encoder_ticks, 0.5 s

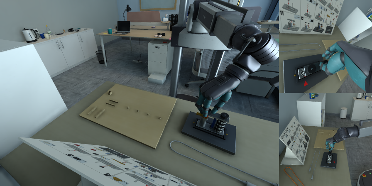R joints -20 85 154 -36 -75 78, 724 142 112, 0 0 -100, 62 -78 0, 21, tips 18 33 120, 23 68 123, 6 69 123, -9 29 74, -18 31 66. Torso joints 690. Base. Camera 1119 87 443, -70 -40 -59, -46 89 -6
1819,3013,154,1635,1199,2939,21,18,33,120,23,68,123,6,69,123,-9,29,74,-18,31,66,690,0,0,2048

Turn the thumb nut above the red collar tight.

1818,3012,153,1638,1198,2937,33,15,23,122,23,70,123,6,72,123,-9,31,78,-18,33,69,690,0,0,2048
